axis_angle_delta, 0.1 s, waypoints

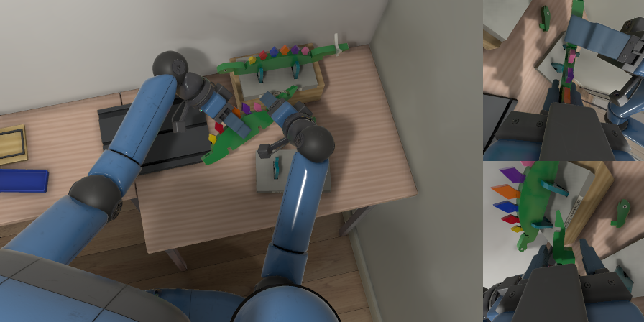R 608 -224 155, 65 32 -69, -36 -67 -65, 62. L 550 -146 154, -32 -69 -64, -57 -40 72, 19. Base. Camera 79 -159 1336, 32 1 -95, 5 -100 1

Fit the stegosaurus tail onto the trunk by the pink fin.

right position: -0.6 -0.2 0.6; rotation: -0.46 -0.89 -0.08 0.5
left position: 0.0 0.0 0.0; rotation: 0.47 -0.87 0.12 0.3; gripper: 0.0
base: 0.0 0.0 0.0
